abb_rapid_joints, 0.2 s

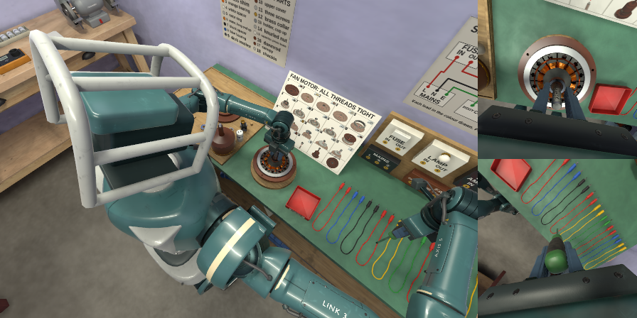R joints 118 83 -111 92 -86 97 -54, 401 -508 272, 0 0 -100, 89 -46 0, 29. L joints 74 5 -86 79 -106 90 74, 452 -44 123, 0 0 -100, 1 -100 0, 28. Torso joints 449. Base. Camera -10 -288 928, 36 37 -85, 67 -74 -3
T_ROB_R: MoveAbsJ [117.6,82.8,-110.8,92.1,-86.3,96.6,-54.0], vmax, fine, tool0;
T_ROB_R: g_MoveTo 28.8;
T_ROB_L: MoveAbsJ [73.6,5.3,-85.6,79.3,-106.5,89.7,74.1], vmax, fine, tool0;
T_ROB_L: g_MoveTo 28.2;
Set_torso [449.5];
Set_base [0.0,0.0,0.0];

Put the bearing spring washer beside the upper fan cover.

T_ROB_R: g_MoveTo 0.4;
T_ROB_L: MoveAbsJ [72.7,5.3,-86.3,78.8,-107.3,88.6,73.9], vmax, fine, tool0;
